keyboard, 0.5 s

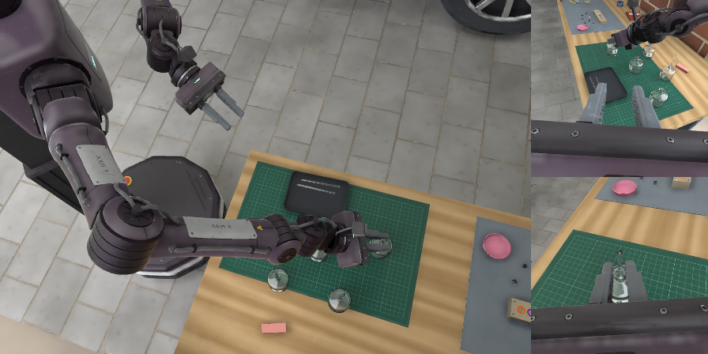R 186 910 247, 83 55 7, 8 1 -100, 15. L -139 755 492, 70 38 -61, -66 1 -75, 32. Camera 971, -8 91 42, 100 9 0

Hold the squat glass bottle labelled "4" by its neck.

R> f1 z29 L> d1
